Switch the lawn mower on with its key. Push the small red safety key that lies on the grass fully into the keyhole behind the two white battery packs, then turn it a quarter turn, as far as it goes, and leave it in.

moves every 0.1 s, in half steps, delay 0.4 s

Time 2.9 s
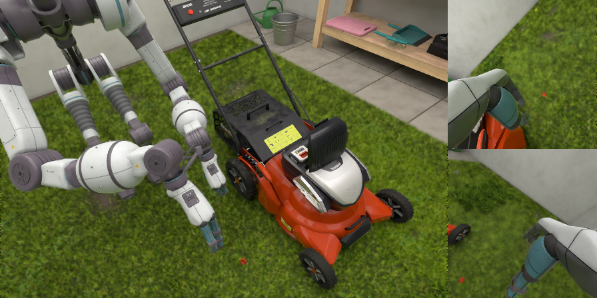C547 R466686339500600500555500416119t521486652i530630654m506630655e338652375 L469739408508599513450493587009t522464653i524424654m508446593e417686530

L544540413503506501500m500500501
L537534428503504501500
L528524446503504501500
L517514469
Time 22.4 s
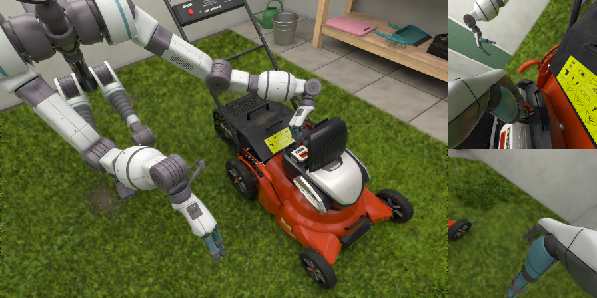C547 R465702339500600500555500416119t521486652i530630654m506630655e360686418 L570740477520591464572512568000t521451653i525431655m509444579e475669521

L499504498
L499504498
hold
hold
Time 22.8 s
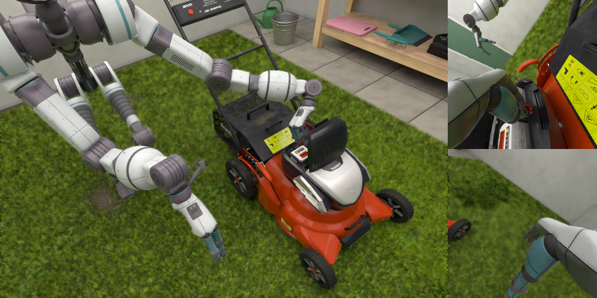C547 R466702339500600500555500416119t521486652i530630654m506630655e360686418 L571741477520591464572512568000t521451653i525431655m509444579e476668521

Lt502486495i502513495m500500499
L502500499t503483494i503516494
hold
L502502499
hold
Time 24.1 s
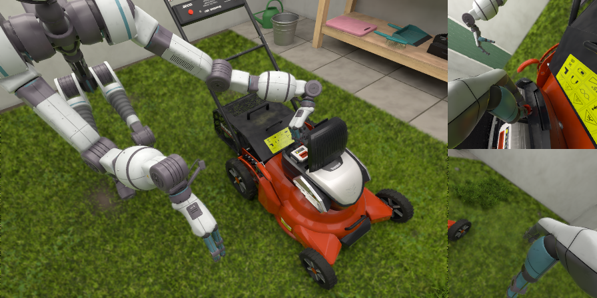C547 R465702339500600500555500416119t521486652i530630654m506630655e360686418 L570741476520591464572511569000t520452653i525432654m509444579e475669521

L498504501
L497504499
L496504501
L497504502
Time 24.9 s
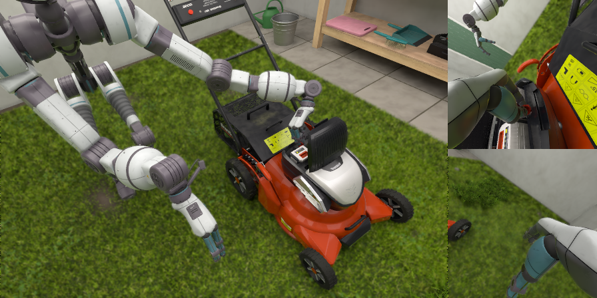C547 R465702339500600500555500416119t521486652i530630654m506630655e360686418 L570742477520591463572512568000t520451653i525432654m509444579e475669521

L501508497
hold
L500508500
hold
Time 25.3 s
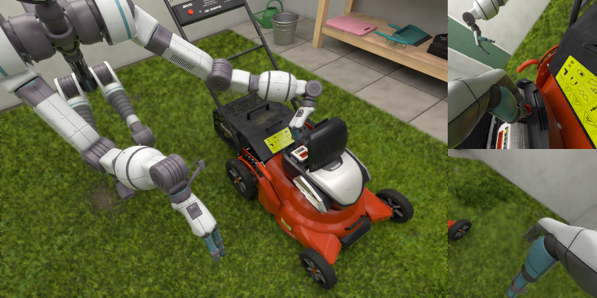C547 R465702339500600500555500416119t521486652i530630654m506630655e360686418 L570742477519592466572511569000t520451653i525432654m509444579e477668520

L498504501496500498500
L497500502494500495500
L499498503495500496500
L503498501
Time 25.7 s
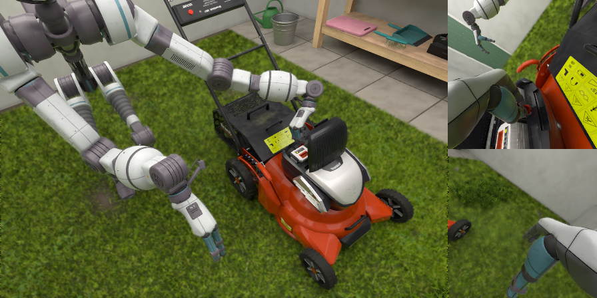C547 R465702339500600500555500416119t521486652i530630654m506630655e360686418 L570742477518592466572511569000t520451653i525432654m509444579e477667520

L503500501
L503504501
L499504498
L496504498
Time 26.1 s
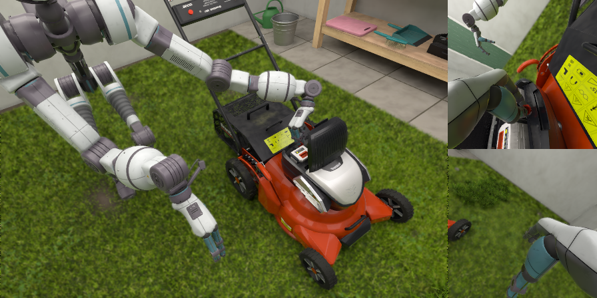C547 R466702339500600500555500416119t521486652i530630654m506630655e360686418 L570741477520591464572512568000t520451653i525432654m509444579e475669521

L495504496
L495502496
L498502497
L500504500
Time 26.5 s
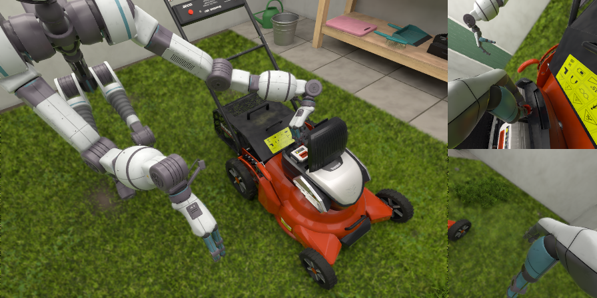C547 R465702339500600500555500416119t521486652i530630654m506630655e360686418 L570741477520591463572512568000t520451653i525432654m509444579e476668521

L502504503
L503504505
L501504502
L497504499t503481494i502516494
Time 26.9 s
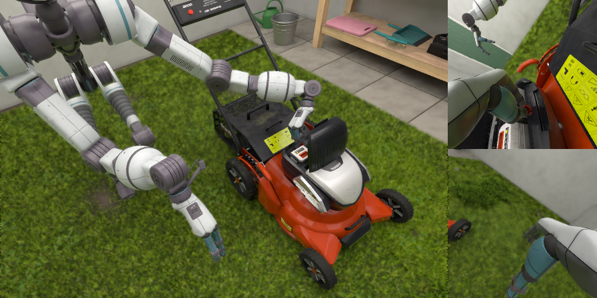C547 R466702339500600500555500416119t521486652i530630654m506630655e360686418 L570741477520591464572511569000t520452653i525433654m509444579e475669521

L496504501
hold
L497504502
hold
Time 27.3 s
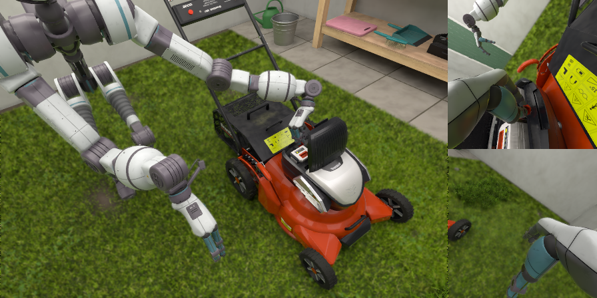C547 R465702339500600500555500416119t521486652i530630654m506630655e360686418 L570742477520591463572512568000t520451653i525433654m509444579e476668521

L501504497505500504500
L501506494509500506500
hold
L501508497
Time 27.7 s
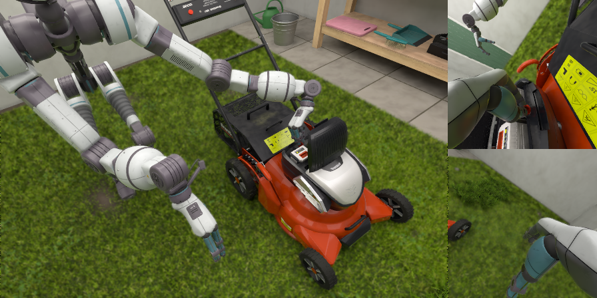C547 R466702339500600500555500416119t521486652i530630654m506630655e360686418 L570742477520591463572512569000t519451653i525433654m509444579e475669522

hold
hold
L498504501496500498500
L498498501492500496500
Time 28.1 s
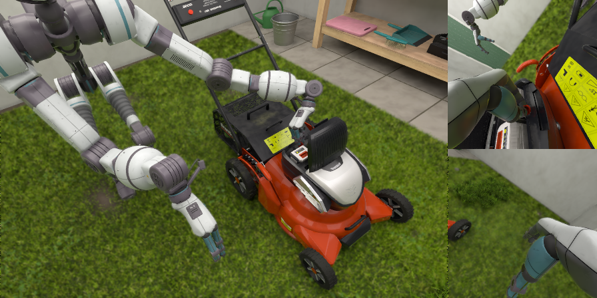C547 R465702339500600500555500416119t521486652i530630654m506630655e360686418 L570742477518592467572511569000t519451653i525433654m509444579e476668521

L503498498
L507498493
L507500493
L505504497
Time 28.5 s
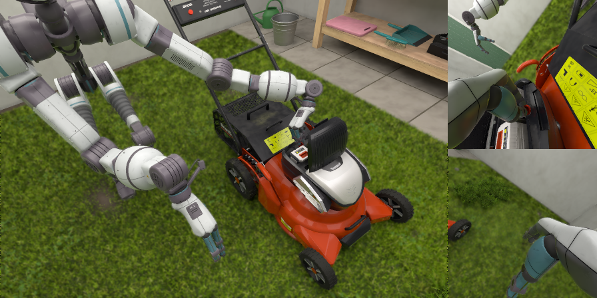C547 R465702339500600500555500416119t521486652i530630654m506630655e360686418 L570742477519592466572511569000t519451653i525433655m509444579e476668521

L501504497
L495506496
L494506495
hold
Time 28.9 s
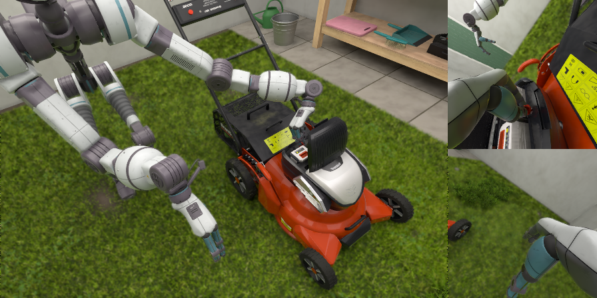C547 R466702339500600500555500416119t521486652i530630654m506630655e360686418 L571741476520591464572512569000t520451653i525433654m509444579e476668520

hold
L500504500
L504504502
L505504504
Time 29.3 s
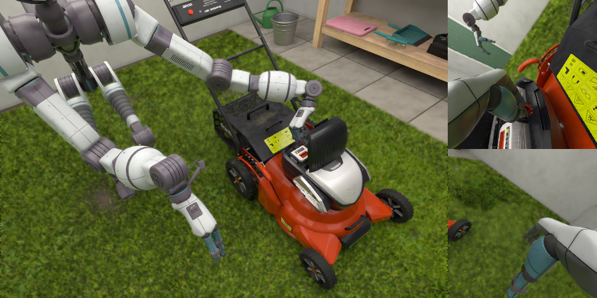C547 R465702339500600500555500416119t521486652i530630654m506630655e360686418 L571741476520591464572511569000t519451653i525433654m509444579e476668520

L501506502
L496506501
hold
L496506501
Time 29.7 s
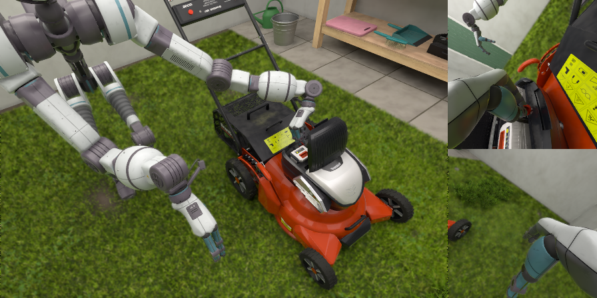C547 R465702339500600500555500416119t521486652i530630654m506630655e360686418 L571741476520591464572511569000t519451653i525433654m509444579e476668520

hold
L497506502
L499508498505500504500
L502508496509500506500
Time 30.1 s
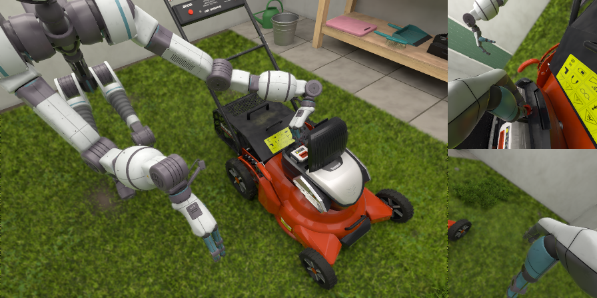C547 R465702339500600500555500416119t521486652i530630654m506630655e360686418 L571741477520591464572512569000t519451653i525433655m509444579e476668521

hold
L501510497
hold
hold
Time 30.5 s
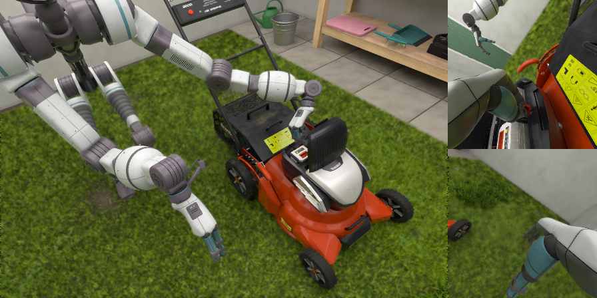C547 R465702339500600500555500416119t521486652i530630654m506630655e360686418 L570741477520591465572511569000t519451653i525433655m509444579e476668521

L498506501496500498500
L497502502492500496500
L498500504
L503500501t505482493
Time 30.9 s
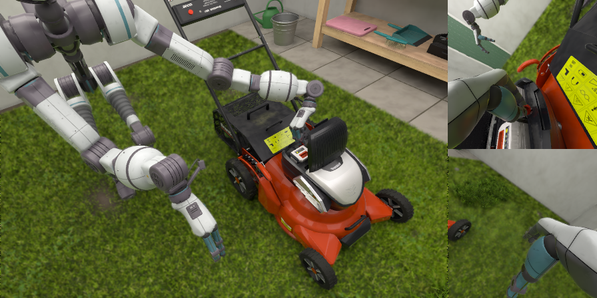C547 R465702339500600500555500416119t521486652i530630654m506630655e360686418 L571741476518593467572511569000t519451653i525433655m509444579e477667520

L504502499
L503504501
L497504499
L495504496
